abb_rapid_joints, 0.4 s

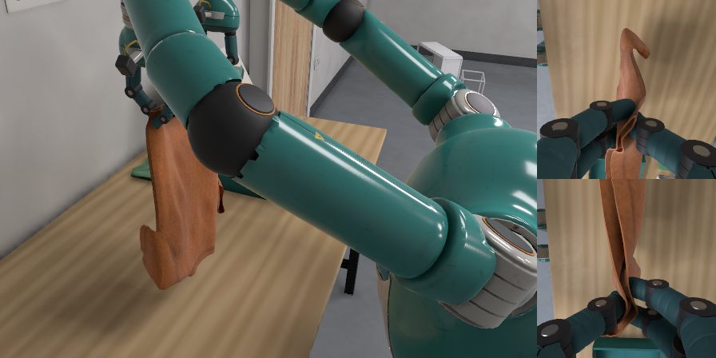R joints 125 52 -70 63 114 -109 47, 525 -131 1245, 2 17 -99, 100 0 2, 0, tips 0 -6 145, 12 5 147, -12 2 147. L joints 128 47 -72 61 -65 107 50, 523 88 1250, 3 -16 -99, 100 0 3, 0, tips 0 5 146, 12 -1 146, -12 -6 148. Torso joints 462. Base. Camera 157 742 1548, 24 -84 -48, -96 -29 3
T_ROB_R: MoveAbsJ [125.3,51.5,-69.9,62.7,114.4,-108.7,47.1], vmax, fine, tool0;
T_ROB_R: g_MoveTo 0.0;
T_ROB_R: Set_thumb [0.0,-5.6,145.3];
T_ROB_R: Set_index [11.5,5.3,147.4];
T_ROB_R: Set_middle [-11.5,2.0,147.0];
T_ROB_L: MoveAbsJ [128.1,46.6,-71.8,60.6,-64.7,106.9,49.9], vmax, fine, tool0;
T_ROB_L: g_MoveTo 0.0;
T_ROB_L: Set_thumb [0.0,5.4,145.8];
T_ROB_L: Set_index [11.5,-0.9,146.3];
T_ROB_L: Set_middle [-11.5,-5.6,147.7];
Set_torso [462.1];
Set_base [0.0,0.0,0.0];

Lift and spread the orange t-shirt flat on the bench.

T_ROB_R: MoveAbsJ [126.3,57.8,-68.7,80.9,115.4,-103.5,59.0], vmax, fine, tool0;
T_ROB_R: Set_thumb [0.0,25.9,123.6];
T_ROB_R: Set_index [11.5,-20.8,131.7];
T_ROB_R: Set_middle [-11.5,-23.3,130.7];
T_ROB_L: MoveAbsJ [128.0,57.0,-70.0,81.2,-64.4,102.5,60.0], vmax, fine, tool0;
T_ROB_L: Set_thumb [0.0,-26.8,122.9];
T_ROB_L: Set_index [11.5,23.5,131.2];
T_ROB_L: Set_middle [-11.5,22.9,131.2];
Set_base [-0.1,-0.2,0.0];
